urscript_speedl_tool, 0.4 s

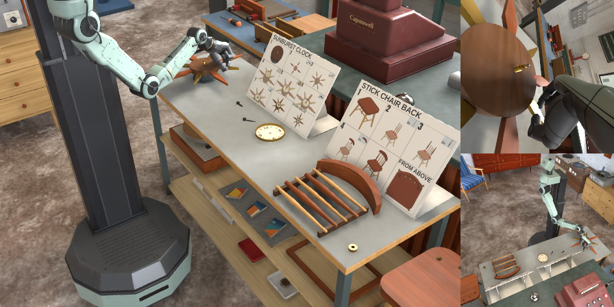R -60 1049 2077, 49 86 -13, 24 1 97, 6, tips 23 38 129, 24 72 130, 8 54 76, -14 51 67. Base. Camera 1105, -3 60 80, 100 5 0

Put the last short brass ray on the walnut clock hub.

speedl(in_tool([0.010, -0.001, -0.005, 0.00, 0.00, 0.00]), a=5)
rq_move(255)
set_thumb([0.000, 0.002, -0.003])
set_index([0.000, 0.000, 0.000])
set_middle([0.000, 0.000, 0.000])
set_ring([0.000, 0.000, 0.000])
set_base([0.000, 0.000, 0.000])
